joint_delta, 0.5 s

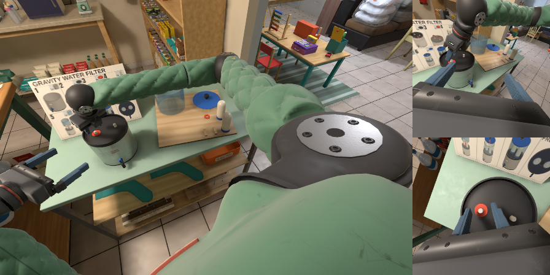R joints 70 39 -81 110 -129 77 60, 793 -77 194, 43 11 -90, 22 -97 -1, 44. L joints 6 -4 -1 135 57 -91 139, 592 35 294, 38 -88 -29, -92 -38 -7, 110. Torso joints 779. Base. Camera 116 -56 733, 44 -45 -78, -71 -70 0

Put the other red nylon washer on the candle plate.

R501587532547567557617500 B500500500
